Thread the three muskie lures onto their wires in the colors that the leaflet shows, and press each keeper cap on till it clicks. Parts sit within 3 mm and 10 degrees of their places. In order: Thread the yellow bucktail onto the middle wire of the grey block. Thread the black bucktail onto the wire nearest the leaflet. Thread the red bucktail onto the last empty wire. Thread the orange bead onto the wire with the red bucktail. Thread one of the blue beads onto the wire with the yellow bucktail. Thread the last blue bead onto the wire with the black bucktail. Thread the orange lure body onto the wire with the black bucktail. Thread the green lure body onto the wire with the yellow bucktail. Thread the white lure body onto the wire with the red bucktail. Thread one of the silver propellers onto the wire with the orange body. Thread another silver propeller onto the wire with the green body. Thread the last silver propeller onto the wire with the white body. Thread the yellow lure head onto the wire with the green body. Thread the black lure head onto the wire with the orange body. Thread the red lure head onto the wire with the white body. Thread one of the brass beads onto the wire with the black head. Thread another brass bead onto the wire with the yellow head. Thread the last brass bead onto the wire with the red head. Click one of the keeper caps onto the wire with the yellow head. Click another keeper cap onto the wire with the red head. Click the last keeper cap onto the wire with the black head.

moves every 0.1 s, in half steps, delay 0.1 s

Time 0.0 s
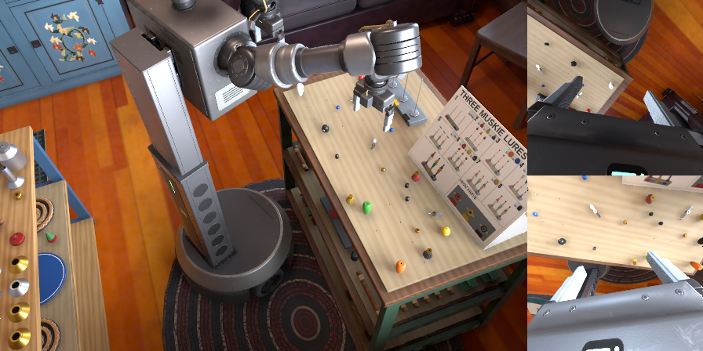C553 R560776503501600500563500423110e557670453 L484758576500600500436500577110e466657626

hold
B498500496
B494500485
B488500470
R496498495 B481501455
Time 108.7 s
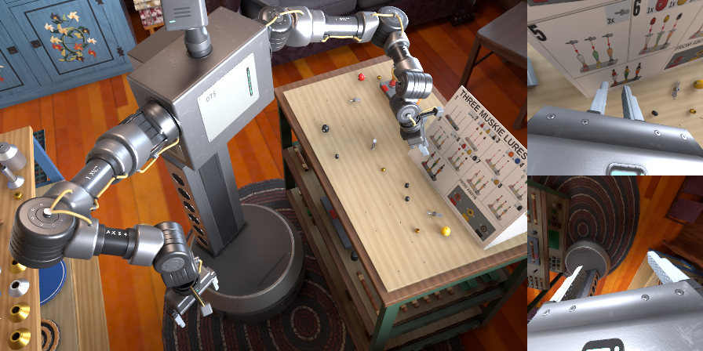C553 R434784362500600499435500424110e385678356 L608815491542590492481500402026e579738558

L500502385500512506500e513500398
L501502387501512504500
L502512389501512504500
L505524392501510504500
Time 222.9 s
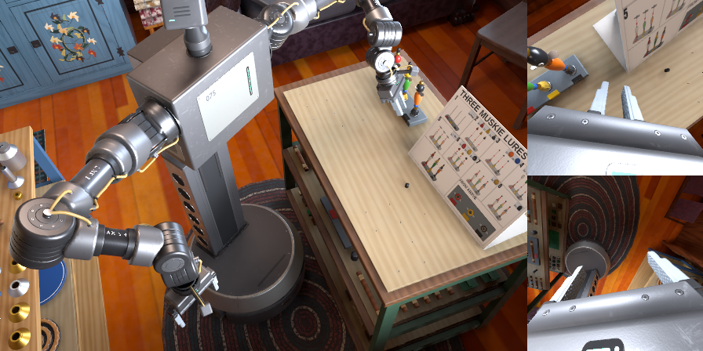C553 R434784362500600499435500424110e385678356 L592803527539590479453500412025e564724598

L489534395503504503500e563550393
L489536397503504503500e554546389
L494536404
L498536419501502502500
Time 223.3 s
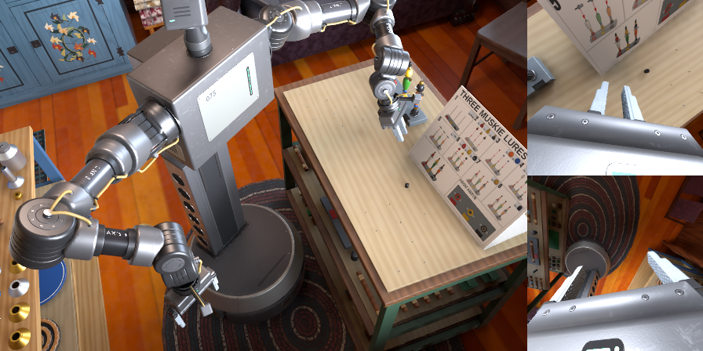C553 R434784362500600500435500424110e385678356 L590810505536591479450500413025e575734576

L504534432501502502500
L509534441
L512534444
L512536444
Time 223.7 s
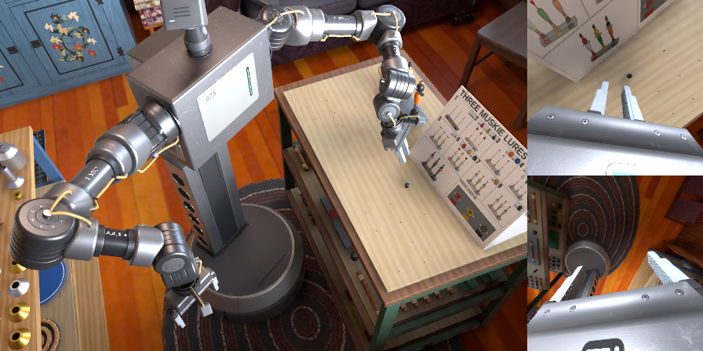C553 R434784362500600500435500424110e385678356 L591819490535592480449500414025e577741563

L513538446
L511538461
L508536477
L501526491
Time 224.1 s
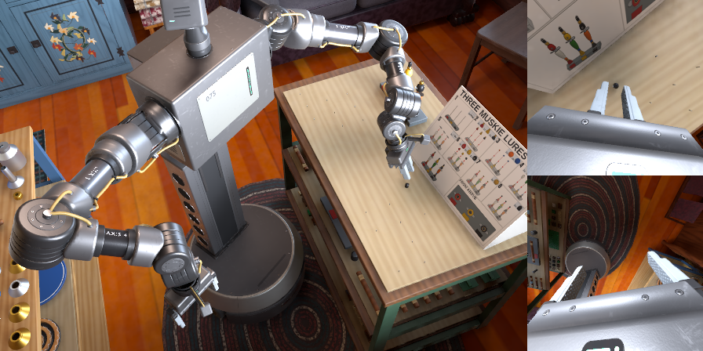C553 R434784362500600500435500424110e385678356 L593826481535592480449500414025e577746555

L500514500
L500504500
hold
hold
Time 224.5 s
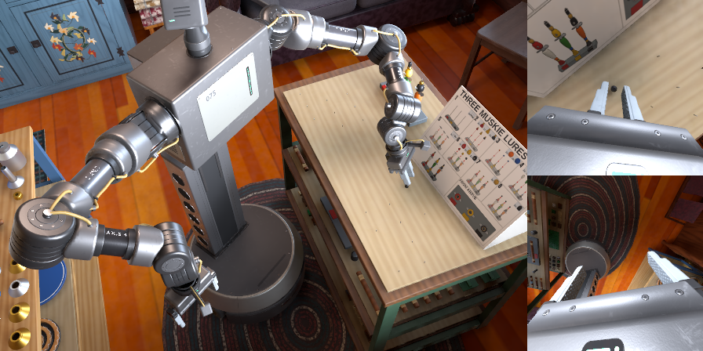C553 R434784362500600500435500424110e385678356 L593829481535591479449500414025e576748555

L500516500
L500532500
L498540501
L500534500
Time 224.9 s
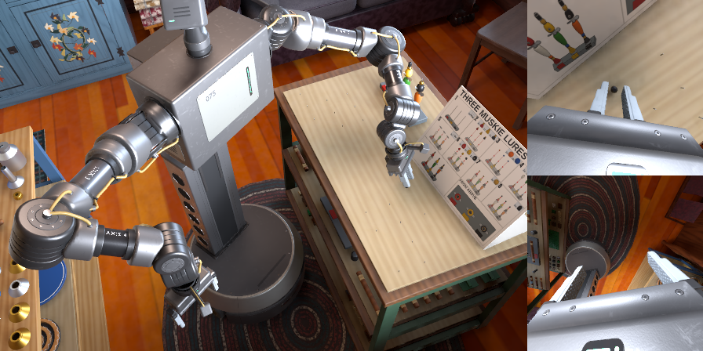C553 R434784362500600500435500424110e385678356 L593834480535592480449500414025e575750554

L500524500
L500512500
L500504500
hold
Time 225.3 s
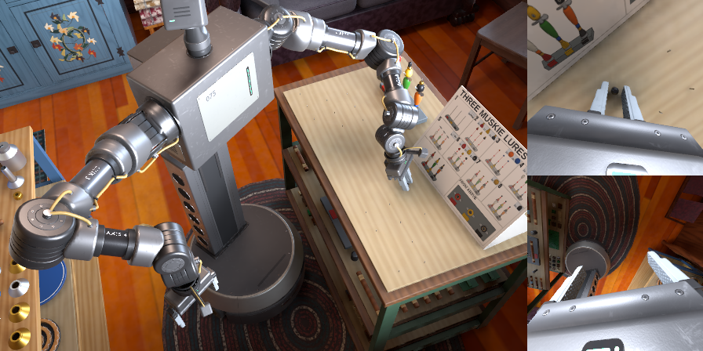C553 R434784362500600500435500424110e385678356 L593837480535591479449500414025e575752554

hold
L500500500500500500475
hold
hold
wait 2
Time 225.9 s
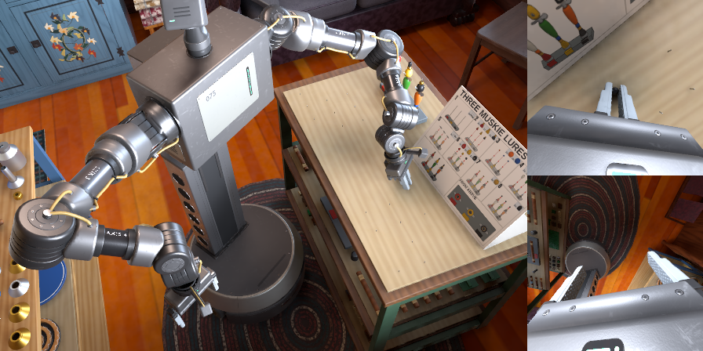C553 R434784362500600500435500424110e385678356 L593837480535591479449500414012e575752554

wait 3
L500492500
L501484502
L504472505
L506462513
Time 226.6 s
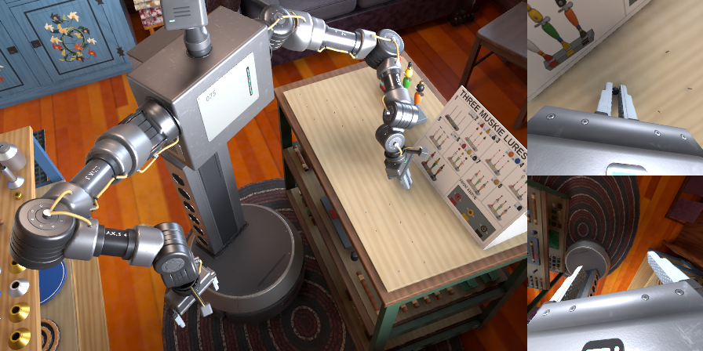C553 R434784362500600500435500424110e385678356 L593835481535591479449500414012e575751555

L520452538
L533448567
L538444584500496500500
L536444589500494500500
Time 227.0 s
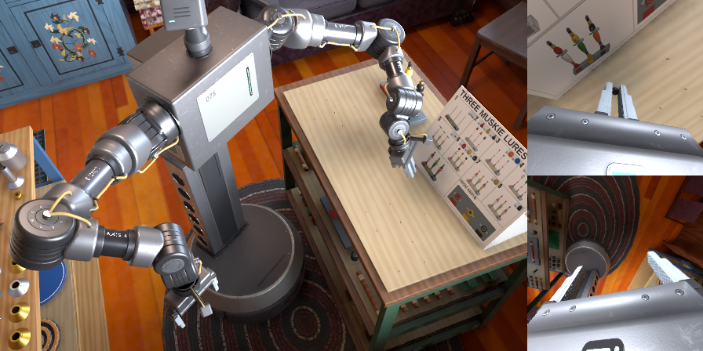C553 R434784362500600500435500424110e385678356 L598825490535591480449500414012e576742566

L530442591500492500500
L526440590500490500500
L522440592500488500500
L518440593500488500500
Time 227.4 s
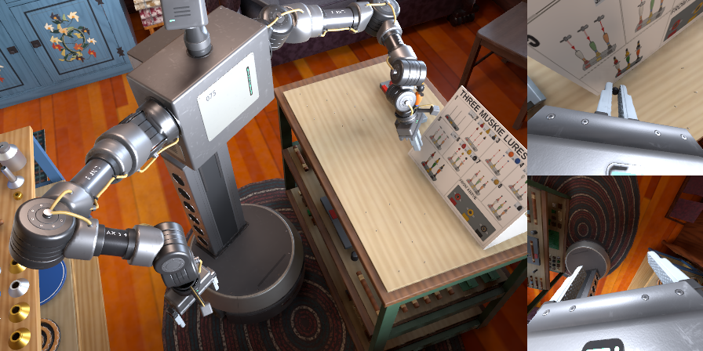C553 R434784362500600500435500424110e385678356 L605813509537591482455500411012e572732583

L516442593501488502500
L516440593501486502500
L515440591500486500500
L516440593500486500500
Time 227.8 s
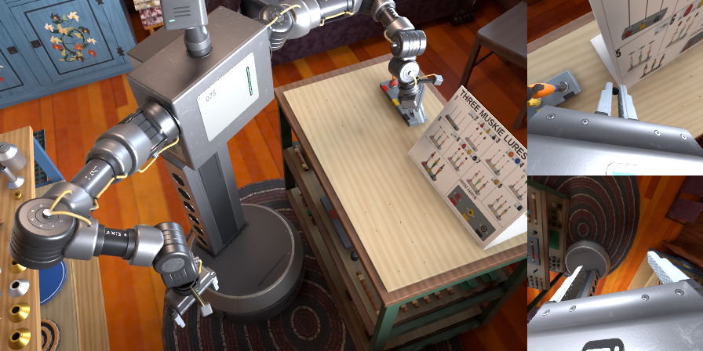C553 R434784362500600500435500424110e385678356 L608800529538591485464500407012e565722598

L515440591500486500500
L516440593500486500500
L515444591502486499500
L513452584502488499500
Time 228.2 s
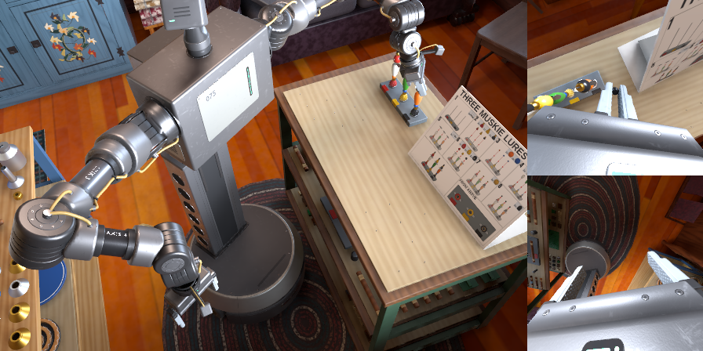C553 R434784362500600500435500424110e385678356 L612788548539591489473500404012e555714609

L509484558500492500500
L504518528500496500500
L503526510
L503518503
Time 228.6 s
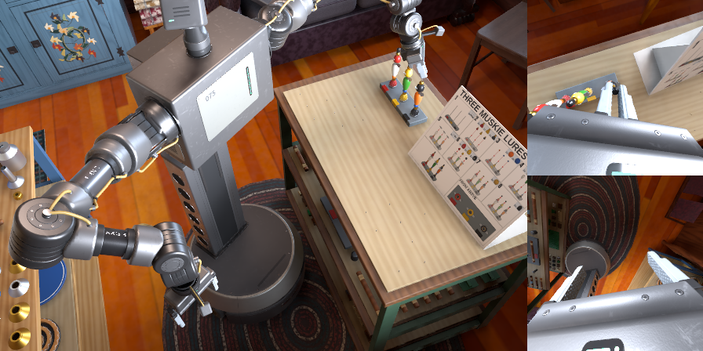C553 R434784362500600500435500424110e385678356 L613786558540591491478500402012e551711613

hold
hold
hold
hold
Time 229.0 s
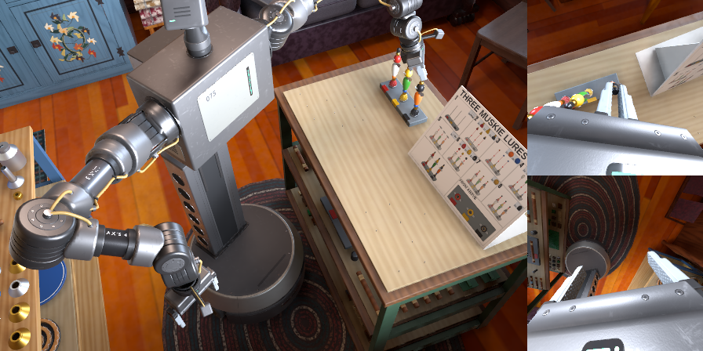C553 R434784362500600500435500424110e385678356 L614787558540591491478500402012e552711613

L499500498
L499502498
L500504500501498502500
L498508501
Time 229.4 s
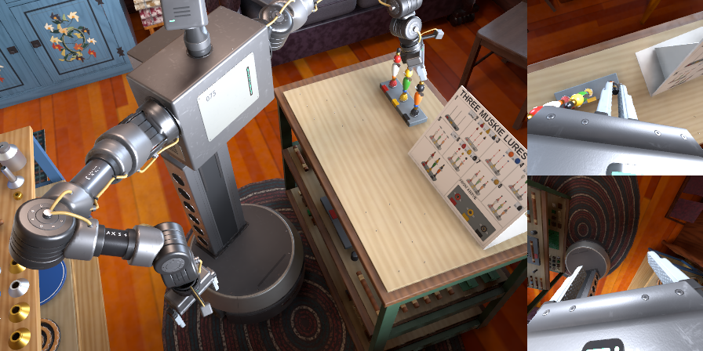C553 R434784362500600500435500424110e385678356 L614788558540591492479500402012e552712612

L498510501
L500510500
hold
hold
